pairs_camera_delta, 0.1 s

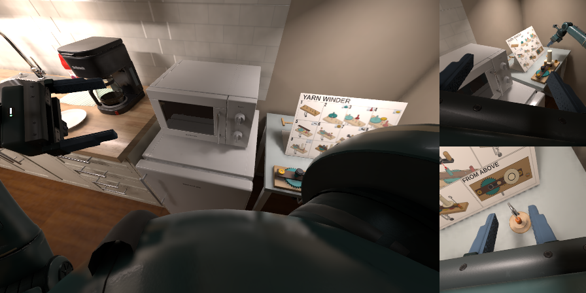R 644 66 570, 26 6 96, 92 30 -26, 46. L -223 -73 278, 89 -29 35, 39 88 -27, 110. Base. Head -28 49. Camera 1420, 0 -66 -75

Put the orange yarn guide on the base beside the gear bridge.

R: position x=+2 y=-1 z=+11 rotation rx=+0.0 ry=+0.1 rz=-0.3 | L: position x=+0 y=+0 z=+0
